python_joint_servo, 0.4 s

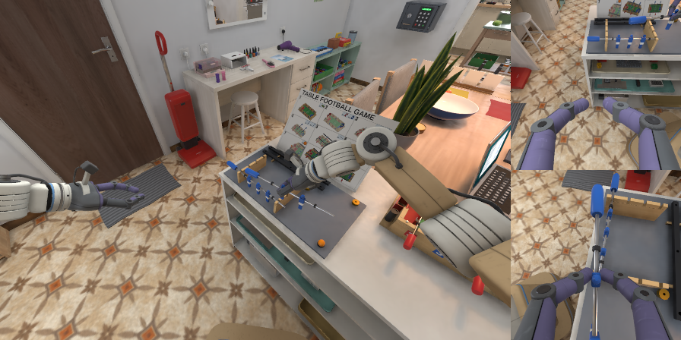R joints 60 7 -46 63 -70 -32 146, 520 -24 156, 29 48 -83, 86 -51 0, 5, tips 0 -11 145, 0 11 146. L joints -23 74 17 117 -42 -1 158, 406 381 209, 63 -44 -64, -57 -82 0, 17, tips 0 17 146, 0 -17 146. Torso joints 529. Base. Head 7 45. Camera 98 10 651, 70 9 -71, 12 -99 0
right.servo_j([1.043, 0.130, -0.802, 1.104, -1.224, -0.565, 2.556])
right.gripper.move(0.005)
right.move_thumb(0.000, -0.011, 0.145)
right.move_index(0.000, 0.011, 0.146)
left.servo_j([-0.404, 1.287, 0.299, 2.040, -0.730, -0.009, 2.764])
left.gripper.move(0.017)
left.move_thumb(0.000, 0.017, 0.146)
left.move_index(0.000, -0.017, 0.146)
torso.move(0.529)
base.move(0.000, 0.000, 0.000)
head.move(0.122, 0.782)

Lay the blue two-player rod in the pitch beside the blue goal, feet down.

right.servo_j([1.044, 0.130, -0.802, 1.101, -1.223, -0.564, 2.554])
right.gripper.move(0.000)
right.move_thumb(0.000, 0.014, 0.130)
right.move_index(0.000, -0.025, 0.123)
left.servo_j([-0.400, 1.289, 0.294, 2.038, -0.729, -0.009, 2.766])
left.move_index(0.000, -0.017, 0.147)
base.move(-0.011, -0.016, 0.013)
